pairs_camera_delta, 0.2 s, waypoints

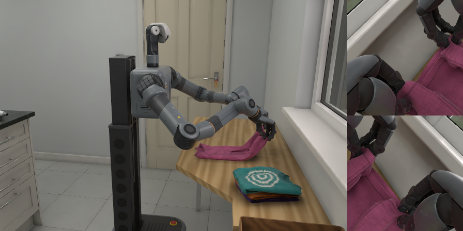R 456 107 1475, 14 94 30, 94 -22 26, 0, tips 17 44 121, 25 59 125, 6 60 125, -13 52 121. L 473 70 1609, 11 98 18, -85 0 53, 0, tips 16 -47 120, 25 -59 126, 6 -54 124, -13 -49 121. Base. Camera 614, 0 -97 -26

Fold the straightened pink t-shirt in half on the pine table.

R: position x=-11 y=-12 z=-2 rotation rx=+0.3 ry=+0.3 rz=-1.0 thumb thumb_x=+5 thumb_y=+30 thumb_z=-17 index index_x=-2 index_y=-24 index_z=-11 middle middle_x=+0 middle_y=-13 middle_z=-7 ring ring_x=+0 ring_y=+0 ring_z=+0 | L: position x=-10 y=-12 z=-1 rotation rx=-0.7 ry=+0.2 rz=-0.8 thumb thumb_x=+6 thumb_y=-29 thumb_z=-17 index index_x=-2 index_y=+27 index_z=-13 middle middle_x=+0 middle_y=+11 middle_z=-5 ring ring_x=+0 ring_y=+0 ring_z=+0 | base forward=+0 left=+0 turn_left=+0.0
